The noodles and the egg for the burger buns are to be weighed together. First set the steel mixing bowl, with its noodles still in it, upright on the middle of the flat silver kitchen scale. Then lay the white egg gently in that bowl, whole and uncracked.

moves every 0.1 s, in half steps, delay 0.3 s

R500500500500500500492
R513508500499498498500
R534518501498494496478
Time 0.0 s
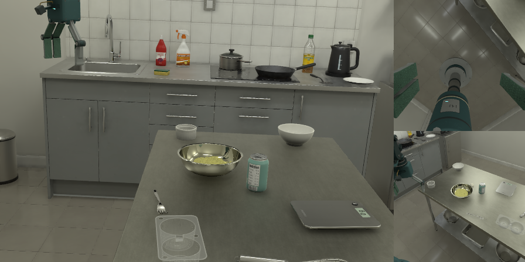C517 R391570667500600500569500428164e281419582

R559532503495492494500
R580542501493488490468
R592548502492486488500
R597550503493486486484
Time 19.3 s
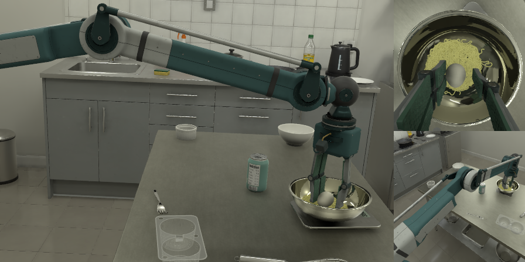C517 R599642574500600501573501432058e441537584

R500404500
R500410500
R500418500
R502440499
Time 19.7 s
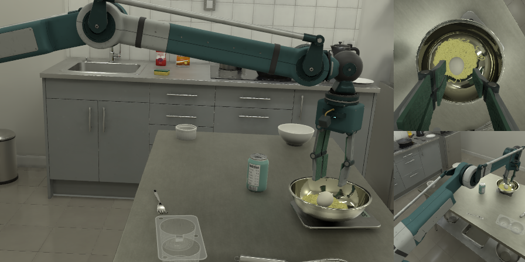C517 R599624574500600501573501432058e439530584

R500460500
R500480500
hold
hold
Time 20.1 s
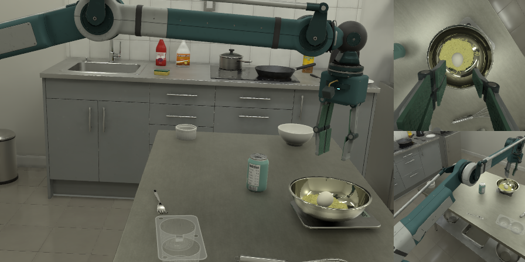C517 R599606574499600501573501432058e438526584

hold
hold
hold
hold
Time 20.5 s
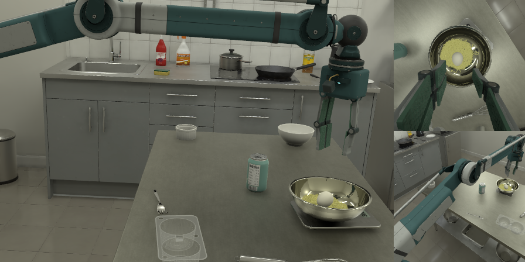C517 R599603574500600501573501432058e438525584

hold
hold
hold
hold
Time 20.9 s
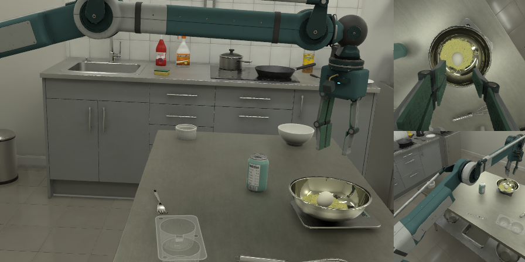C517 R599603574500600501573501432058e437525584

hold
hold
hold
hold
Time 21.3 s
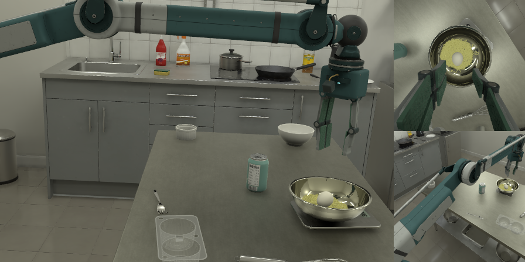C517 R599603574500600501573501432058e437525584

done
